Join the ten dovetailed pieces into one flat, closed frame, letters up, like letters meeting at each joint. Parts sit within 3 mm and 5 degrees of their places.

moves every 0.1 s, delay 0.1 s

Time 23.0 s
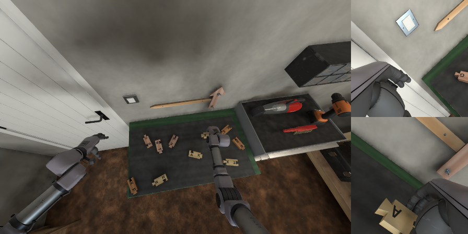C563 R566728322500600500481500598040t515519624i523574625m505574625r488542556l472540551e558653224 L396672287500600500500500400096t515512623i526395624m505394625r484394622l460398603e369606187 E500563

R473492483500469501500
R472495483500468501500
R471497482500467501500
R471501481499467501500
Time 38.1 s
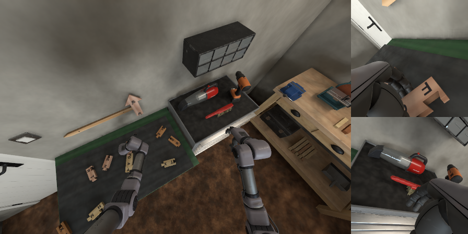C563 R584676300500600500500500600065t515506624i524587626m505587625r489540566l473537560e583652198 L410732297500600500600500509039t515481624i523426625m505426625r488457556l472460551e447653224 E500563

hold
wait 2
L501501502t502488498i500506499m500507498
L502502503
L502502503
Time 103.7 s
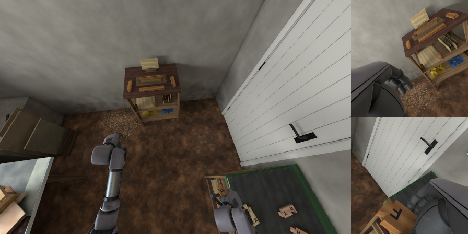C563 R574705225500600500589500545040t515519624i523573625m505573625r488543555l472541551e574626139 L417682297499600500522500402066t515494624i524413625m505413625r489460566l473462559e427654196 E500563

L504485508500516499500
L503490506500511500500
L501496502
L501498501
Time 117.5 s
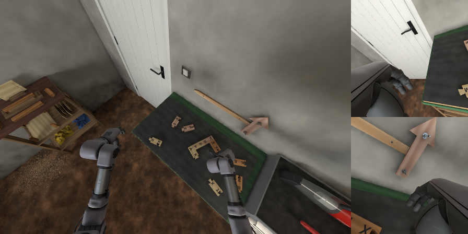C563 R591715285525593527588467534065t515507624i524587625m505587625r489540566l473538559e568653184 L419676300500600500500500400066t515494624i524413625m505413625r489460566l473462559e420652199 E500563

R521483493520497487500
R516480493520494488500
R510478497521490489500
R501475505521485491500
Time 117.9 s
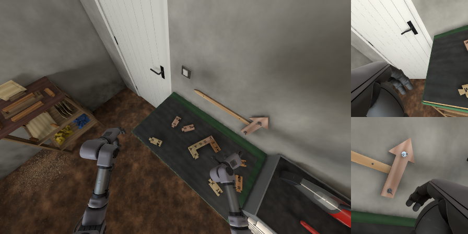C563 R599707284537577552579444527065t515507624i524587625m505587625r489540566l473538559e568651175 L419676300500600500500500400066t515494624i524413625m505413625r489460566l473462559e420652199 E500563

R489475512520480493500
R479478514516476496500
R472483513512474499500
R468489508507472501500
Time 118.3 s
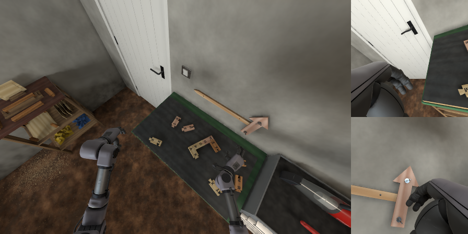C563 R594697289523558578565431532065t515507624i524587625m505587625r489540566l473538559e566649170 L419676300500600500500500400066t515494624i524413625m505413625r489460566l473462559e420652199 E500563

R465496503502472502500
R465504497496473503500
R466512491491475505500
R469518486486478505500
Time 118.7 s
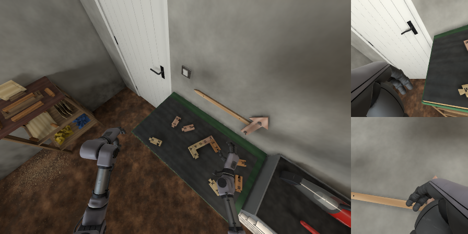C563 R578697290489559580550434555065t515507624i524587625m505587625r489540566l473538559e564648166 L419676300500600500500500400066t515494624i524413625m505413625r489460566l473462559e420652199 E500563

R475522481481482504500
R482524477479487503500
R489526473476491502500
R495526471475496501500
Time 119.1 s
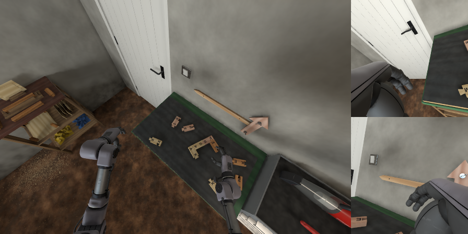C563 R568707281469576557538455581065t515507624i524587625m505587625r489540566l473538559e562646162 L419676300500600500500500400066t515494624i524413625m505413625r489460566l473462559e420652199 E500563

R503524470475500499500
R508522469477504496500
R512519470479507495500
R515515471481510493500
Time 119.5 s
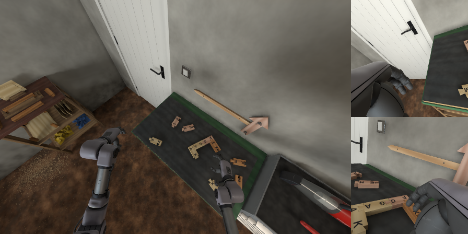C563 R569718267471592528539484591065t515507624i524587625m505587625r489540566l473538559e561644158 L419676300500600500500500400066t515494624i524413625m505413625r489460566l473462559e420652199 E500563

R517510473483511492500
R518507475486512492500
R518503479488512492500
R517501481491511491500
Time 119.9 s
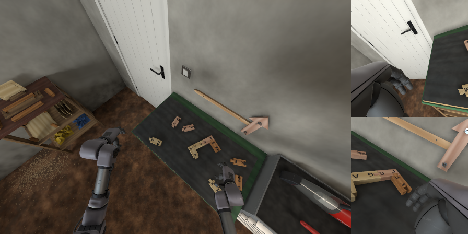C563 R577722255484598510552500585065t515507624i524587625m505587625r489540566l473538559e559642156 L419676300500600500500500400066t515494624i524413625m505413625r489460566l473462559e420652199 E500563

R515499485493510492500
R514498487495509493500
R511497491496507494500
R508498492497505495500
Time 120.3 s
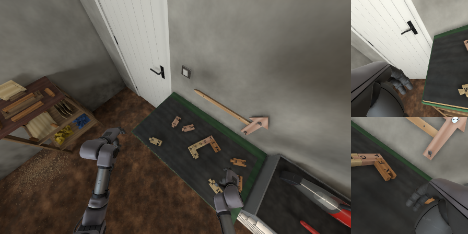C563 R583721249495600502564501577065t515507624i524587625m505587625r489540566l473538559e559641154 L419676300500600500500500400066t515494624i524413625m505413625r489460566l473462559e420652199 E500563

R505498495498503496500
R503499497
R501500499500501499500
hold
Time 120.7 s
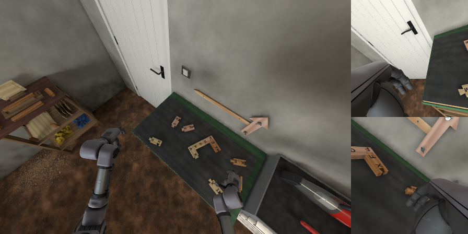C563 R585721247500600500567500574065t515507624i524587625m505587625r489540566l473538559e558641154 L419676300500600500500500400066t515494624i524413625m505413625r489460566l473462559e420652199 E500563

hold
hold
R500505501
R500512501
R500517501
